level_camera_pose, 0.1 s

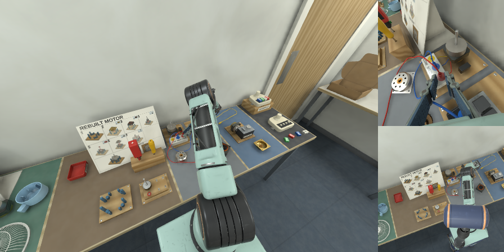R -25 693 638, -64 76 -8, -12 0 99, 23. Base. Camera 758, 0 70 72, 100 0 0
R494673410436576492488500599023 B500500500

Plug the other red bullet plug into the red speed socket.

R494672410
